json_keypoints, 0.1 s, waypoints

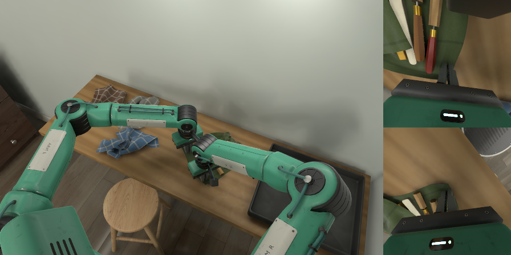R 551 -37 14, 1 0 -100, -80 60 -1, 4. L 634 70 14, 0 -2 -100, -79 62 -1, 4. Base. Camera 133 -191 927, 53 26 -80, 44 -90 0
{"right": {"points": [550.8, -37.3, 133.7, 561.0, -44.6, 13.7, 541.9, -30.1, 13.6]}, "left": {"points": [633.3, 72.2, 133.7, 624.4, 77.6, 13.6, 643.3, 62.8, 13.9]}, "base": [0.0, 0.0, 0.000]}

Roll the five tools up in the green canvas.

{"right": {"points": [548.6, -42.6, 133.7, 560.5, -50.7, 13.8, 538.8, -34.7, 13.6]}, "left": {"points": [626.8, 70.1, 131.7, 616.9, 77.7, 11.6, 638.2, 61.0, 11.9]}, "base": [0.3, -0.9, 0.000]}
